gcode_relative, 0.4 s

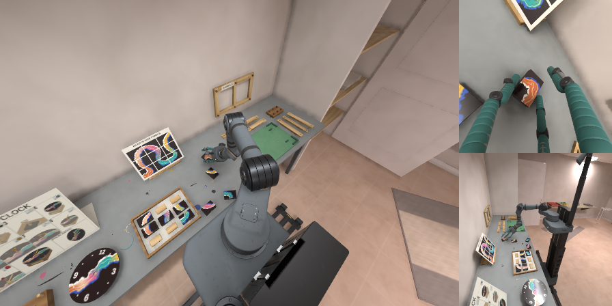R 635 -218 37, 74 17 -65, 63 14 76, 73. Base. Head -41 52. Camera -3 120 947, 47 -41 -78, -65 -76 0

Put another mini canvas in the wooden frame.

G91 G1 X1.2 Y0.3 Z0.0 A0.0 B0.0 C0.0 S57.1
